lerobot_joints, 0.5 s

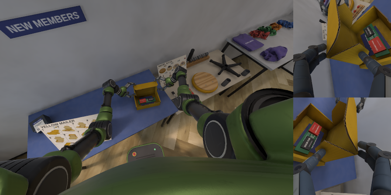R joints 18 34 46 27 -100 -69, 647 -226 203, 28 85 -45, 62 20 76, 74, tips 0 -47 146, 12 43 147, -12 43 147. L joints -6 23 64 33 -91 -41, 638 -9 204, 36 -82 -45, -63 15 -76, 73, tips 0 47 145, 12 -43 147, -12 -43 146. Torso joints 784. Base. Camera 101 -14 992, 48 -10 -87, -20 -98 0
{"right_j1.pos": 18.3, "right_j2.pos": 34.1, "right_j3.pos": 45.8, "right_j4.pos": 26.7, "right_j5.pos": -100.5, "right_j6.pos": -69.4, "right_grip.pos": 58, "right_thumb_x.pos": 0.0, "right_thumb_y.pos": -47.4, "right_thumb_z.pos": 145.5, "right_index_x.pos": 11.5, "right_index_y.pos": 43.4, "right_index_z.pos": 146.8, "right_middle_x.pos": -11.5, "right_middle_y.pos": 43.4, "right_middle_z.pos": 146.6, "left_j1.pos": -6.1, "left_j2.pos": 23.2, "left_j3.pos": 63.7, "left_j4.pos": 33.1, "left_j5.pos": -91.5, "left_j6.pos": -40.9, "left_grip.pos": 58, "left_thumb_x.pos": 0.0, "left_thumb_y.pos": 47.2, "left_thumb_z.pos": 145.2, "left_index_x.pos": 11.5, "left_index_y.pos": -43.2, "left_index_z.pos": 146.6, "left_middle_x.pos": -11.5, "left_middle_y.pos": -43.4, "left_middle_z.pos": 146.4, "t1.pos": 783.6, "forward.pos": 0.0, "left.pos": 0.0, "turn_left.pos": 0.0}

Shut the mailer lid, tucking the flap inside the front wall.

{"right_j1.pos": 18.3, "right_j2.pos": 34.2, "right_j3.pos": 45.3, "right_j4.pos": 26.7, "right_j5.pos": -100.0, "right_j6.pos": -69.5, "right_grip.pos": 42, "right_thumb_x.pos": 0.0, "right_thumb_y.pos": -34.1, "right_thumb_z.pos": 144.5, "right_index_x.pos": 11.5, "right_index_y.pos": 33.7, "right_index_z.pos": 145.7, "right_middle_x.pos": -11.5, "right_middle_y.pos": 33.1, "right_middle_z.pos": 145.6, "left_j1.pos": -6.2, "left_j2.pos": 23.4, "left_j3.pos": 63.2, "left_j4.pos": 33.1, "left_j5.pos": -91.2, "left_j6.pos": -41.0, "left_grip.pos": 45, "left_thumb_x.pos": 0.0, "left_thumb_y.pos": 35.9, "left_thumb_z.pos": 144.9, "left_index_x.pos": 11.5, "left_index_y.pos": -34.5, "left_index_z.pos": 146.6, "left_middle_x.pos": -11.5, "left_middle_y.pos": -34.4, "left_middle_z.pos": 146.4, "t1.pos": 783.6, "forward.pos": 0.2, "left.pos": -0.1, "turn_left.pos": 0.0}
